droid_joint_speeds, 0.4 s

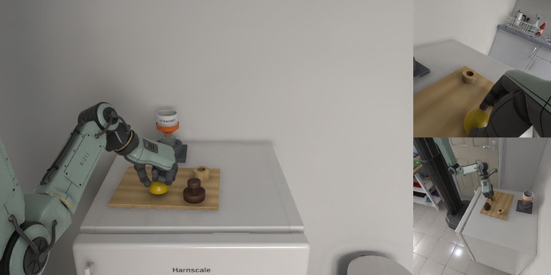R joints 3 2 110 -29 -83 71, 586 -110 53, 29 9 -95, 30 -95 0, 22, tips 20 28 149, 20 85 150, 8 52 81, -13 49 73. Torso joints 711. Camera -272 -370 551, 91 14 -39, 15 -99 0

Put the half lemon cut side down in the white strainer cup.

[-0.03, 0.44, -0.07, 0.02, -0.34, -0.16, 0.94, 0.000, 0.000, 0.000, 0.001, -0.003, -0.001, 0.000, 0.000, -0.008, 0.000, 0.002, -0.006, 0.000]
